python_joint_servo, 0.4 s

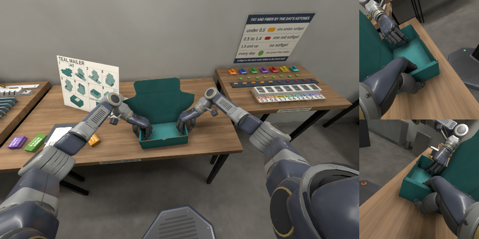R joints 29 60 -72 46 107 -85 -76, 508 -108 25, -29 18 -94, 2 98 19, 6, tips 18 38 121, 22 57 124, 5 59 122, -12 58 120, -27 62 109. L joints 25 62 -70 48 93 -87 -68, 513 115 20, -27 6 -96, 3 100 6, 5, tips 16 -35 124, 21 -54 125, 4 -56 124, -13 -66 119, -27 -63 109. Torso joints 566. Base. Head -9 50. Camera 107 -13 623, 63 -10 -77, -16 -99 0
right.servo_j([0.502, 1.048, -1.265, 0.802, 1.874, -1.486, -1.329])
right.gripper.move(0.006)
right.move_thumb(0.018, 0.038, 0.121)
right.move_index(0.022, 0.057, 0.124)
right.move_middle(0.005, 0.059, 0.122)
right.move_ring(-0.012, 0.058, 0.120)
right.move_little(-0.027, 0.062, 0.109)
left.servo_j([0.428, 1.079, -1.230, 0.843, 1.626, -1.518, -1.192])
left.gripper.move(0.005)
left.move_thumb(0.016, -0.035, 0.124)
left.move_index(0.021, -0.054, 0.125)
left.move_middle(0.004, -0.056, 0.124)
left.move_ring(-0.013, -0.066, 0.119)
left.move_little(-0.027, -0.063, 0.109)
torso.move(0.566)
base.move(0.000, 0.000, 0.000)
head.move(-0.161, 0.876)

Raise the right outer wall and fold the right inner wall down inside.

right.servo_j([0.446, 1.041, -1.280, 0.702, 1.887, -1.484, -1.356])
right.gripper.move(0.000)
right.move_thumb(0.016, 0.041, 0.121)
right.move_index(0.020, 0.055, 0.123)
right.move_middle(0.005, 0.063, 0.124)
right.move_ring(-0.012, 0.059, 0.121)
right.move_little(-0.028, 0.062, 0.109)
left.servo_j([0.408, 1.081, -1.233, 0.811, 1.629, -1.528, -1.193])
left.gripper.move(0.000)
left.move_thumb(0.018, -0.051, 0.118)
left.move_index(0.020, -0.046, 0.121)
left.move_middle(0.004, -0.057, 0.123)
left.move_ring(-0.013, -0.070, 0.122)
torso.move(0.564)
